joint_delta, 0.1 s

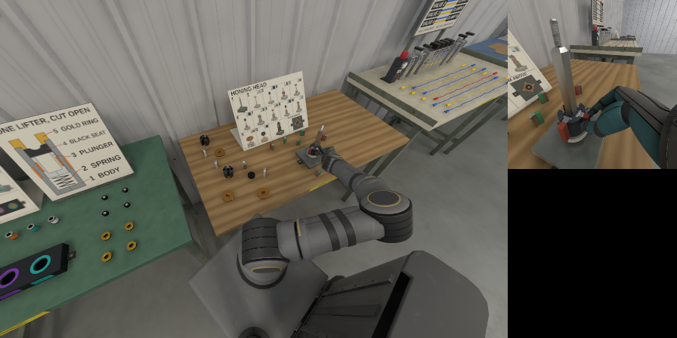R joints 134 70 60 102 31 -18 -33, 191 -543 75, 68 -19 -71, -29 -96 -3, 2, tips 13 30 105, 13 52 105, 6 36 54. Torso joints 547. Base. Camera -10 104 732, 42 -43 -80, -72 -70 0

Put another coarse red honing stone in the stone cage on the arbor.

R506481500508512508502509t500492500i500507500m500499502
